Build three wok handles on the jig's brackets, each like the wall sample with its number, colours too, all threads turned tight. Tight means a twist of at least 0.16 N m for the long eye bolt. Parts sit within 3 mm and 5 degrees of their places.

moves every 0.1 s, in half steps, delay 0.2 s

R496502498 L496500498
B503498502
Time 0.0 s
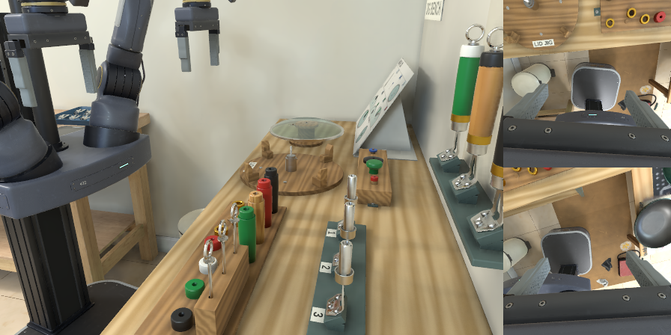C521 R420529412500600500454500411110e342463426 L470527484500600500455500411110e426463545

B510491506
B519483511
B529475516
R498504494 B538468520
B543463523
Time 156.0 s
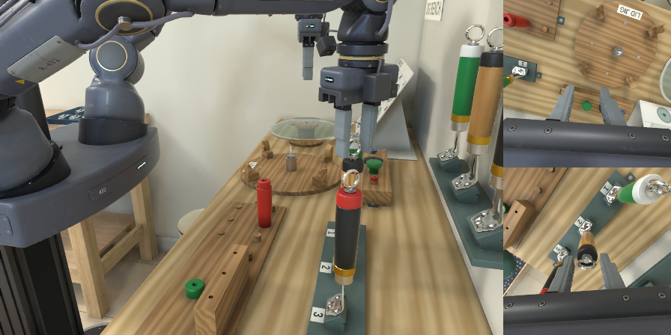C521 R537550391499600500582501557036e463491368 L533535483500600500509500600037e465459520

R498500500500394500500
R498502500500432498500
hold
hold
hold
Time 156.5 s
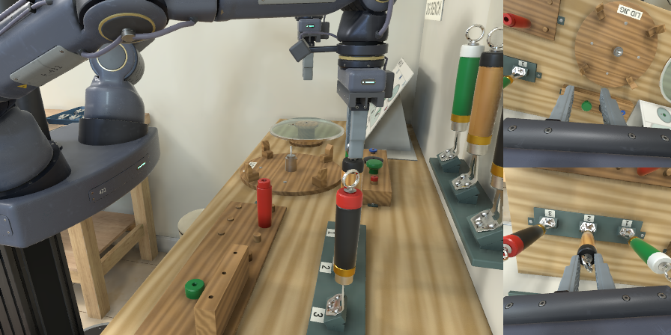C521 R537550391500600499504501600013e463493367 L533535483500600500509500600037e465459520

hold
hold
R496500500500546500500
R496500500500592500500e504496508
R496500500500610500500
R496500500500612500500
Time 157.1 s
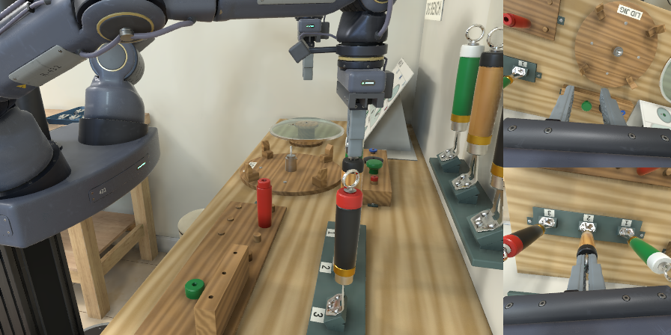C521 R538550391500600500516500599003e463492367 L533535483500600500509500600037e465459520

R496500500500612500500
R496500500500612502500e502496510
R496500500500614502500
R496500500500612500500
R496500500500614500500
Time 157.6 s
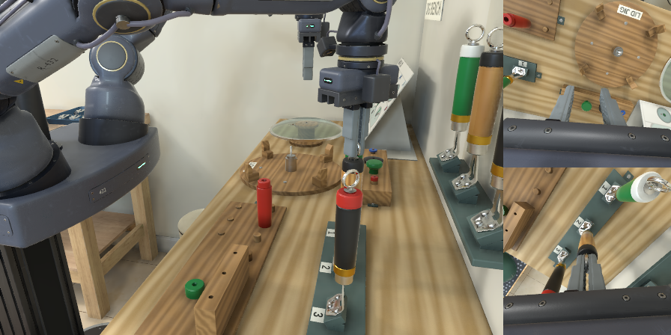C521 R538550391500600500589500546003e462490368 L533535483500600500509500600037e465459520

R496500500500612500500
R498500500500614500500e502496510
R498500500500614500500
R498500500500614500500
R498500500500612500500
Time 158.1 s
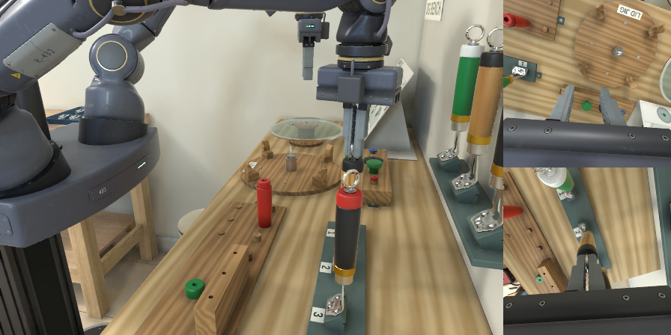C521 R537550391500600500579500439003e462488370 L533535483500600500509500600037e465459520

R498500500500614500500
R498502500500616500500
R498502500500614500500e500496510
R498502498500612500500
R498502498500610500500
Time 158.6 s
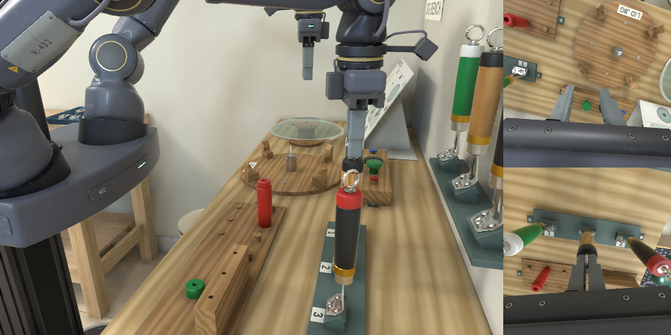C521 R537550391500600500486500401003e461485373 L533535483500600500509500600037e465459520

R498502498500612500500
R498502498500616500500
R498502498500616500500
R498502498500612500500e498496510
R498502498500614500500
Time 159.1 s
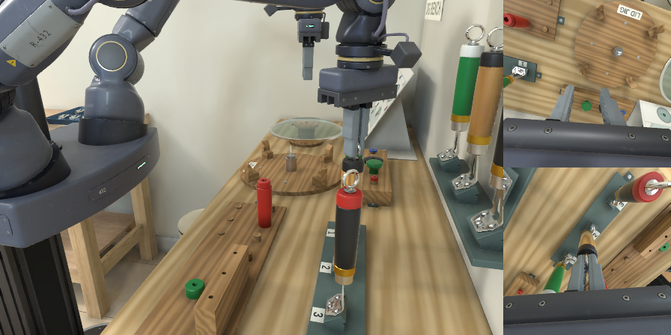C521 R537550391500600500407500463003e461482377 L533535483500600500509500600037e465459520

R498502498500612500500
R496502498498614500500
R496502498498612500500
R496502498498606500533
R496502498498568500500
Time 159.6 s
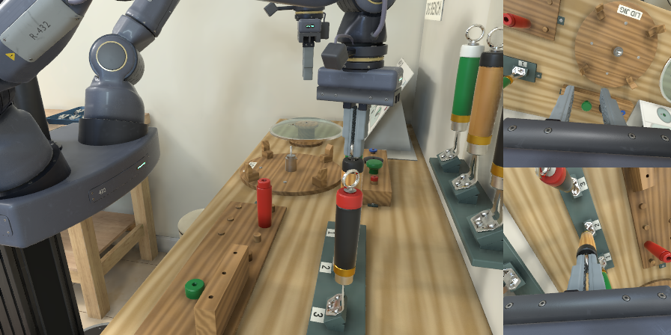C521 R538550391500600500421500561003e461481380 L533535483500600500509500600037e465459520

R496502498498524500500
hold
R498500500500500500500
hold
hold
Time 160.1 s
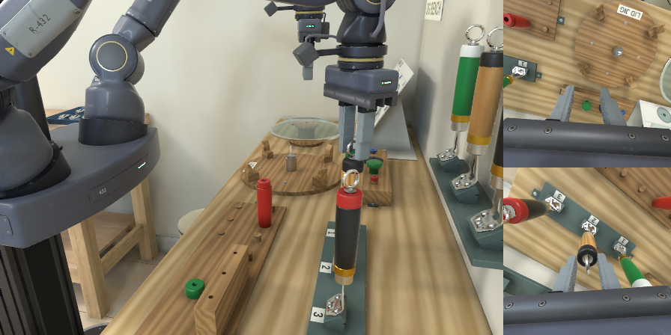C521 R537551391500600499462501592036e460479383 L533535483500600500509500600037e465459520

R496502500
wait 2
R496500500500454500500e501506488
R496500498500406500500
R498502498500388500500
R498502500500388500500
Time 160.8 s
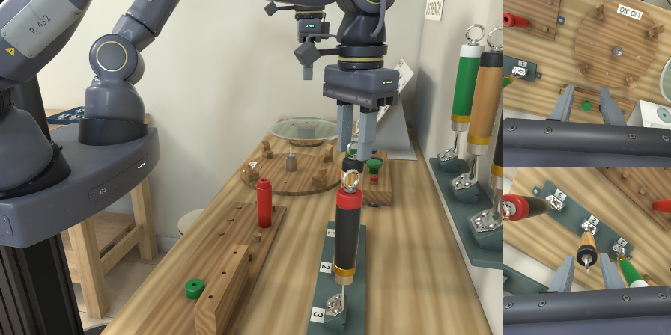C521 R537550392500600499450500587036e460480382 L533535483500600500509500600037e465459520

R496502500500388500500
R496500500500386500500
R498500498500386500500
R498502498502386500500e505514482
R498502500502388500500
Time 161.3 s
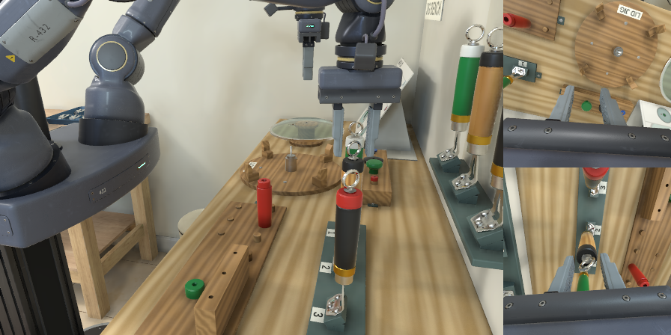C521 R537550391500600499400500501036e460481378 L533535483500600500509500600037e465459520

R496500500500390500500
R496500500500386500500
R496500500500384500500
R498502498500384500500e505516488
R498502500500386500500
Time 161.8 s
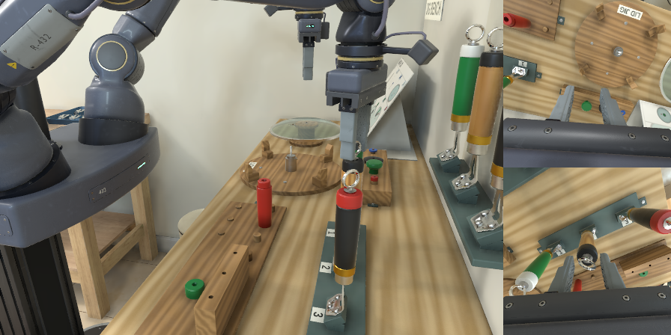C521 R537550391500600500449500414036e461484374 L533535483500600500509500600037e465459520

R496502500500388500500
R496500500500388500500
R496500500500386500500
R496502500500388500500e504516492
R498502498500388498500
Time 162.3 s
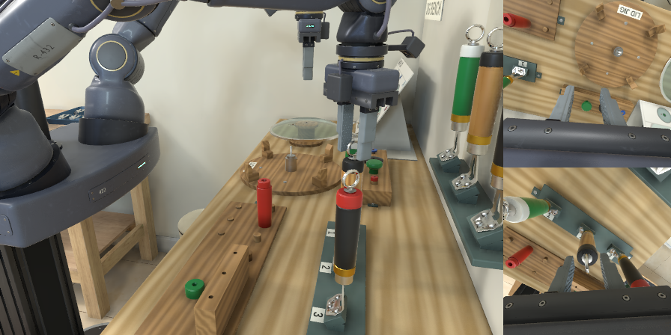C521 R537550391500600500550501413036e462487371 L533535483500600500509500600037e465459520

R498500498500386500500
R496500500500386500500
R496502502500388500500
R498502498500386500500
R498500498500388500500e504514494
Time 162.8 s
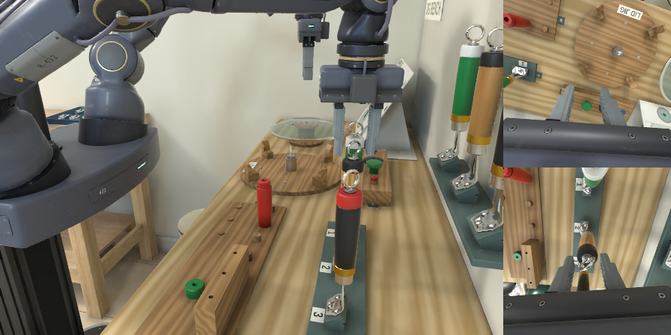C521 R537550391499600500600501499036e462490369 L533535483500600500509500600037e465459520

R498500498500386500500
R496502500500386500463
R496502500500386500500
R496500500502396500500
R498500500502434500500
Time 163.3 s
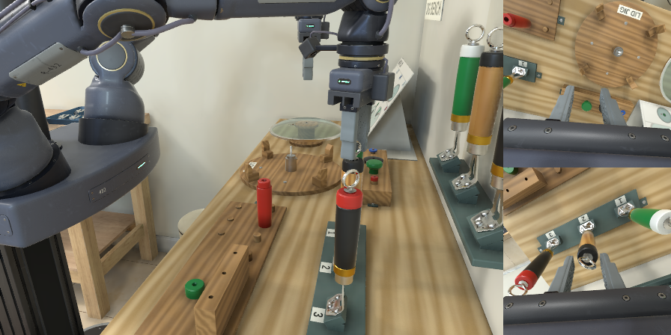C521 R537550391499600499550501586036e463492368 L533535483500600500509500600037e465459520

hold
R498502498500496498500
hold
hold
hold
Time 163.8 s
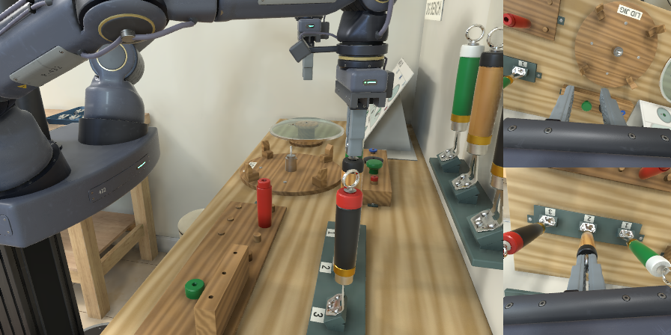C521 R537550391499600500502500600003e463493367 L533535483500600500509500600037e465459520

R498502500498544500500e500504504
R498502500498590500500
R498502500500608500500
R498502498500610500500
R498502498498608500500
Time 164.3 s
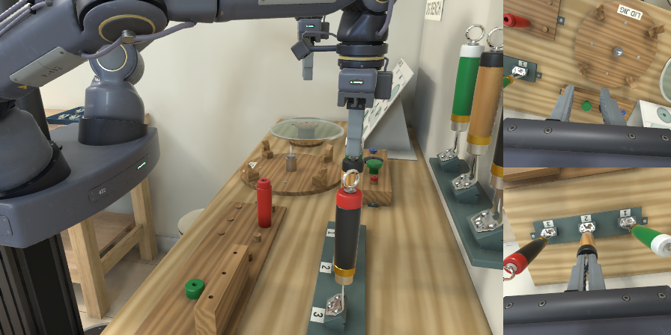C521 R537550391499600500543500590003e463493367 L533535483500600500509500600037e465459520

R498502498498608500500
R498502498498608500500
R498502498498608500500e500494508
R496502498498610500500
R496502498498610500500
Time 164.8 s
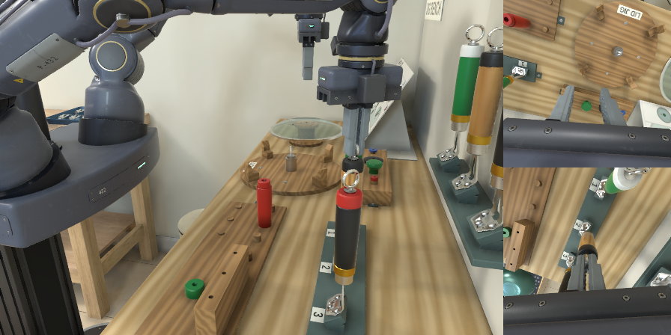C521 R537550391499600501599501512003e462490369 L533535483500600500509500600037e465459520

R496502498500610500500
R496502498500610500500
R496502500500606500500e504494510
R496502500500610500500
R496502500500610500500
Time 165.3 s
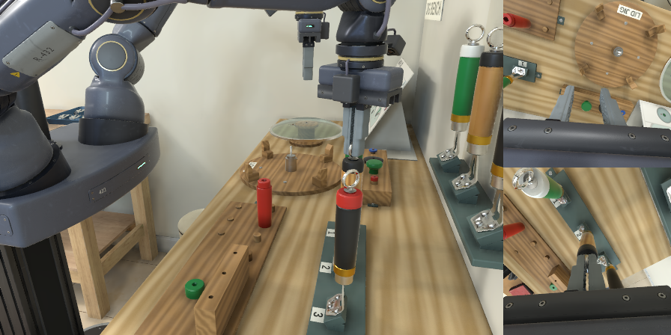C521 R538550391500600501564500423003e461487371 L533535483500600500509500600037e465459520

R496502500500608502500
R496502500500610500500
R496502500500610500500e502496510
R496502500500608500500
R496502500500610500500
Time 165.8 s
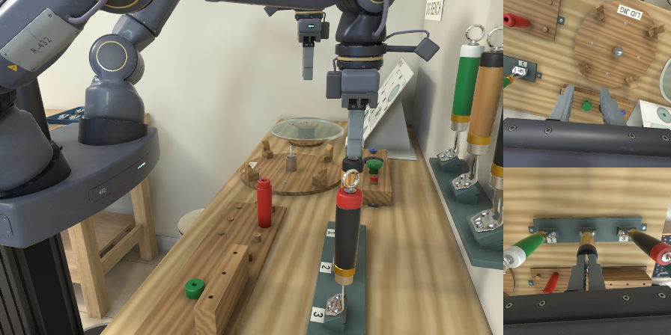C521 R538550391501600500469500405003e461484373 L533535483500600500509500600037e465459520

R496502500500610500500
R496502500500610500500
R496502500500608500500
R496502500500610500500
R498502500500610500500e502498510
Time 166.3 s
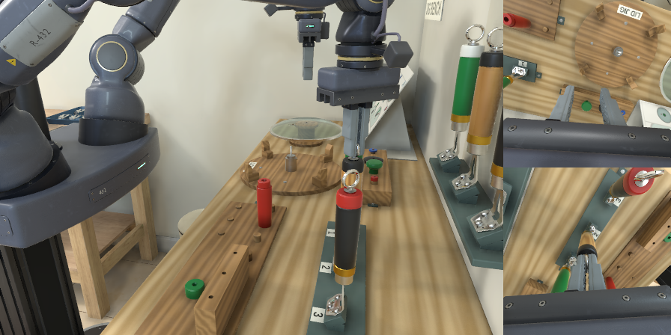C521 R538550391500600499403500475003e461482377 L533535483500600500509500600037e465459520

R498502500500606500500
R498502500500608498500
R498502500500600498500
R498502500500564500500
R498502500500524500500
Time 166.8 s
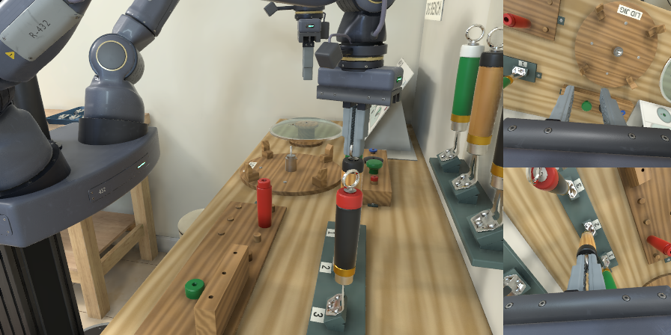C521 R537550391500600499427500568003e461480380 L533535483500600500509500600037e465459520

hold
hold
R498502498500502498533
hold
hold
hold
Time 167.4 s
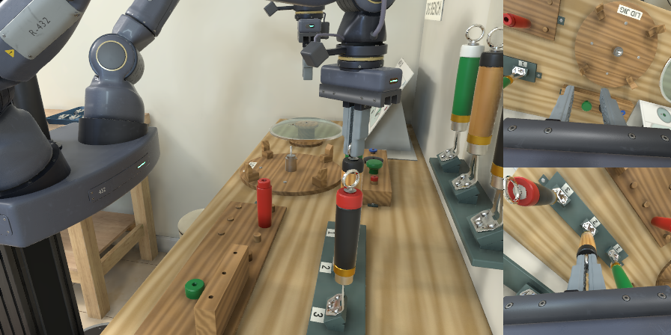C521 R537550391500600500440500580003e461480381 L533535483500600500509500600037e465459520

R498502500500502500500
R496502500
hold
hold
hold
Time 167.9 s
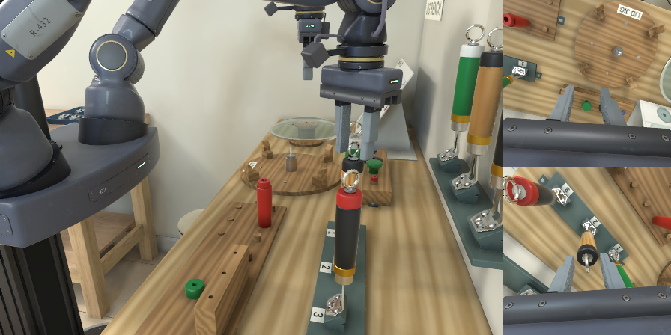C521 R538551391500600499441500581036e461480381 L533535483500600500509500600037e465459520

hold
R496468500500500500523
R494434498
R476420495
R452426488
R423454481
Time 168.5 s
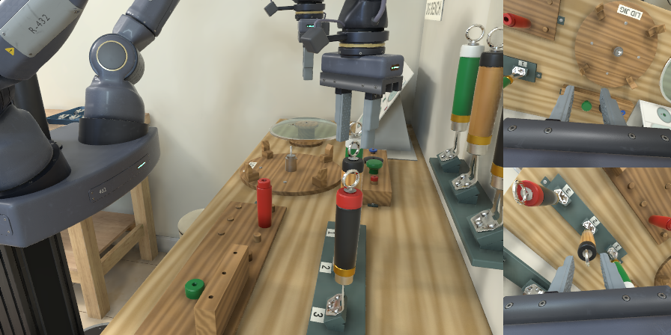C521 R537546391500600499441500581036e460478382 L533535483500600500509500600037e465459520

R401486476e418430454
R391502473e410436452
R389504473
R389506475
R391506475
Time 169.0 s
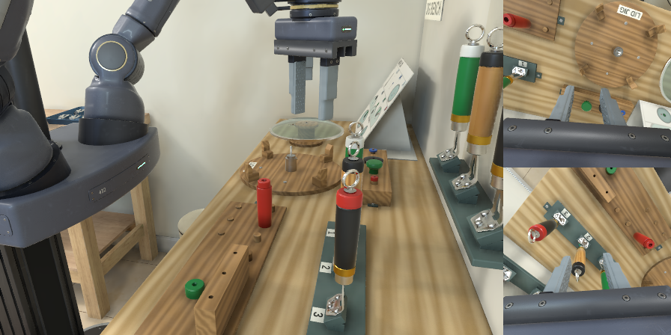C521 R517534386500600499441501581052e441461373 L533535483500600500509500600037e465459520

R389506473
R393504475
R403504478
R425504483
R456504490
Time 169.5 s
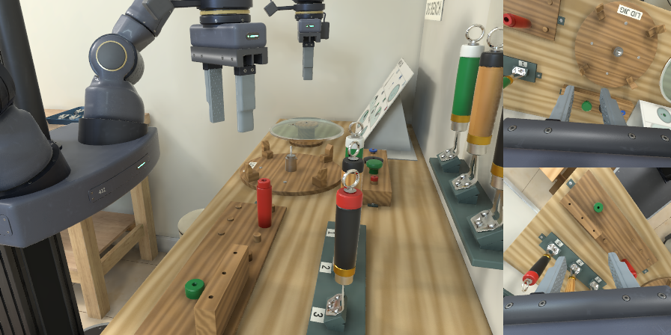C521 R488534380500600499441501581059e416449367 L533535483500600500509500600037e466459520

hold
hold
hold
hold
hold
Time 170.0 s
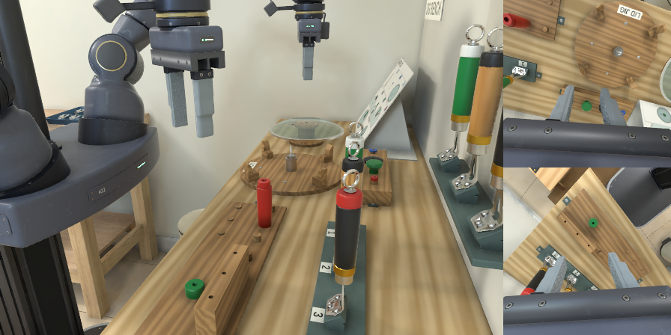C521 R478535377500600499441500581059e407447367 L533535483500600500509500600037e466459520

hold
hold
hold
hold
hold
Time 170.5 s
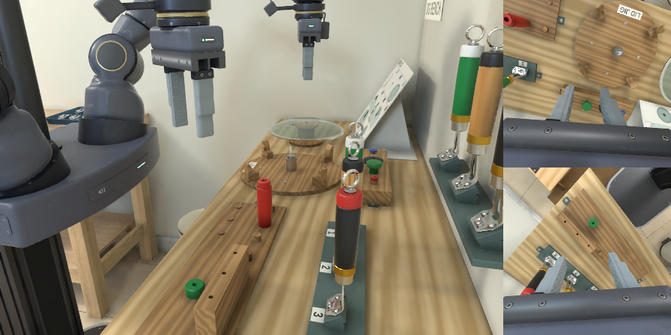C521 R478535377500600499441500581059e407447367 L533535483500600500509500600037e466459520

hold
hold
hold
hold
hold
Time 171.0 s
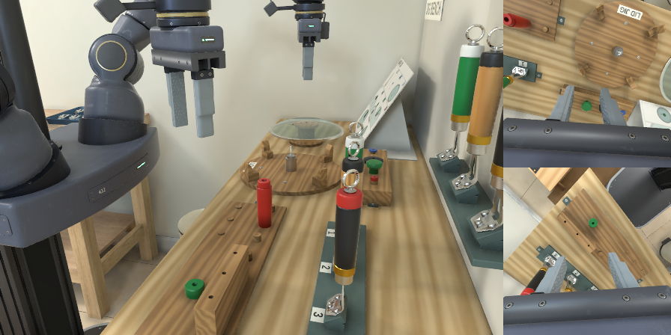C521 R478535377500600499441500581059e407447367 L533535483500600500509500600037e466459520

done
